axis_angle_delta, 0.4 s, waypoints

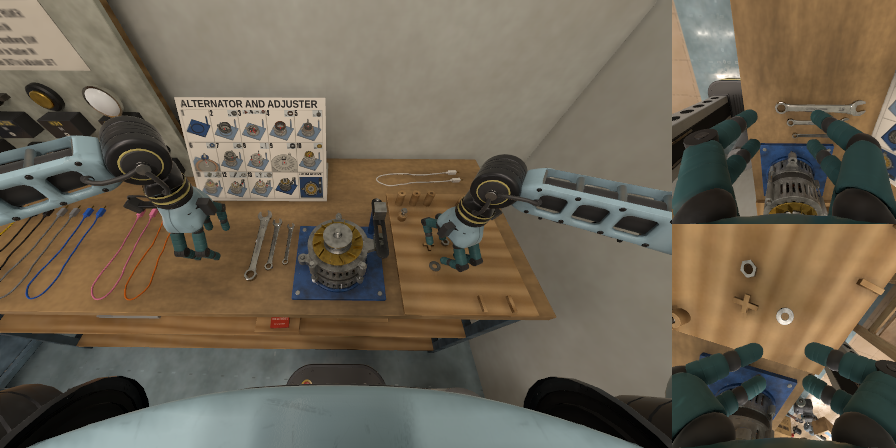R 391 -246 91, -3 6 -100, -93 -38 1, 35, tips 19 -26 110, 19 26 110, -19 26 110, -19 -26 110. L 379 259 164, 1 0 -100, 100 0 1, 55, tips 19 35 132, 19 -36 131, -19 -35 131, -19 35 131. Base. Head 0 54. Camera 126 0 576, 58 0 -81, 0 -100 0

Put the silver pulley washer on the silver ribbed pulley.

right position: -0.1 -0.2 -9.7; rotation: -0.84 -0.55 -0.01 3.0; gripper: 3.5; thumb: 0.0 0.0 0.0; index: 0.0 0.0 0.0; middle: 0.0 0.0 0.0; ring: 0.0 0.0 0.0
left position: 0.0 0.0 0.0; gripper: 5.5; thumb: 0.0 0.1 0.0; index: 0.0 0.0 0.0; middle: 0.0 0.0 0.0; ring: 0.0 0.0 0.0
base: 0.0 0.0 0.0
head: -0.1 0.0
